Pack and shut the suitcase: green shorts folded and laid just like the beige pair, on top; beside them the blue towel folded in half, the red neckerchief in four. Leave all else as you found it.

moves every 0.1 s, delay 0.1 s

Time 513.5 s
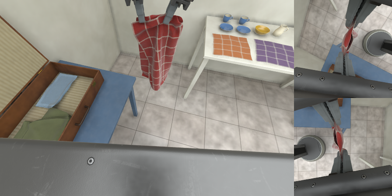C560 R516556360472594518504483598003e586496308 L496556360516597516496517402002e432488310 E503560

B427500499
B430500499
B435500499
B439500500
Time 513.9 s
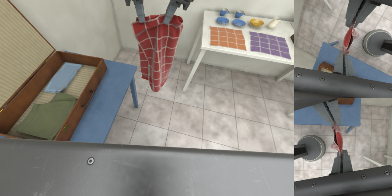C560 R516556360472594518504483598003e586496309 L496556360516597517496517402002e432488311 E503560

B443500500
B448500500
B454500499
B459500499
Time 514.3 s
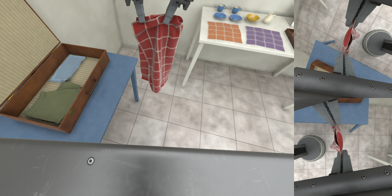C560 R516556360472594518504483598003e586496312 L496556360516597516496517402002e432488314 E503560

B466500499
B473500500
B480500500
B486500500
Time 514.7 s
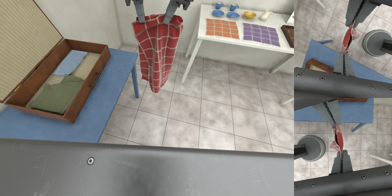C560 R516556360472594518504483598003e586496313 L496556360516597517496517402002e432488314 E503560

hold
B498500503
B500500510
B500500519
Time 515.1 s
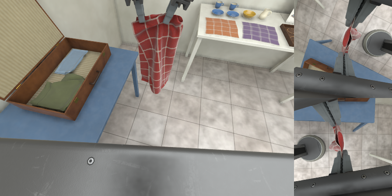C560 R516556360472594518504483598003e586496312 L496556360516597516496517402002e432488313 E503560

B501500527
R497499499 B500500535
R497499499500499500500 L497499499 B500500543
B500500551
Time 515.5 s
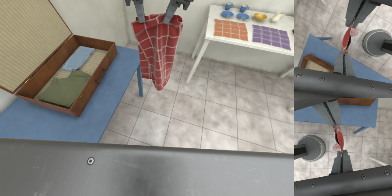C560 R516556360471594517504483598003e584496313 L496556360516597516496517402002e431488312 E503560

B500500557
R499500500 B500500563
L499500500 B500500569
B500500573
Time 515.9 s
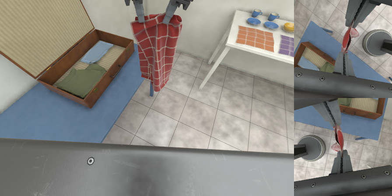C560 R515556359471594517503483599003e586496312 L495556360516597516496517402002e432488313 E503560

B500500579
L498500499 B500500582
B500500585
B500500587
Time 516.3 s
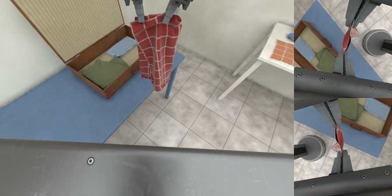C560 R515556359471594517503483599003e583496314 L495556360516597516496517402002e429488311 E503560

R499499499 B500500589
B500500589
B500500587
B500500587
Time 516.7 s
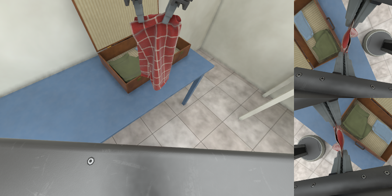C560 R515556359471594517503483599003e583496314 L495556360516597516496517402002e429488311 E503560

B500500584
B500500581
B500500577
B500500573
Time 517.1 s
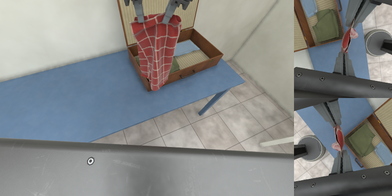C560 R515556359471594517503483599003e584496314 L495556360516597516496517402002e430488311 E503560

R501500499 B500500569
B500500562
L501499499 B500500555
B500500549
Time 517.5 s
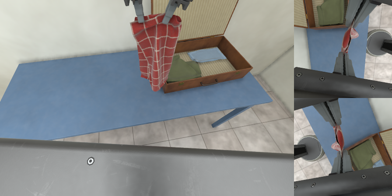C560 R515556359471594517503483599003e586496312 L495556360516597516496517402002e432488313 E503560

R502499500 B500500542
L502500500 B500500534
R502500500 B500500526
R502500499 B500500518
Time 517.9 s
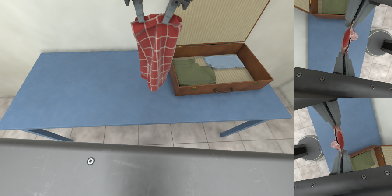C560 R515556360471594517503483599003e586496312 L495556360516597516496517402002e432488313 E503560

L502500500 B500500510
hold
hold
hold
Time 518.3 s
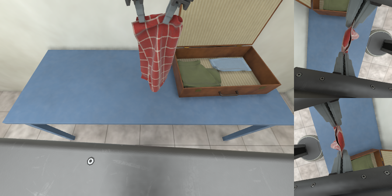C560 R516556359471594517503483599003e587496312 L496556360516597516496517402002e433488313 E503560

hold
R500500500
hold
hold
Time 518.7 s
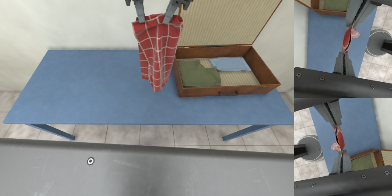C560 R516556359471594517503483598003e587496312 L496556360516597516496517402002e433488313 E503560

hold
hold
hold
hold
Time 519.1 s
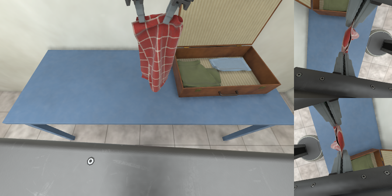C560 R516556359471594517503483599003e586496312 L496556360516597516496517402002e432488313 E503560

hold
hold
hold
hold
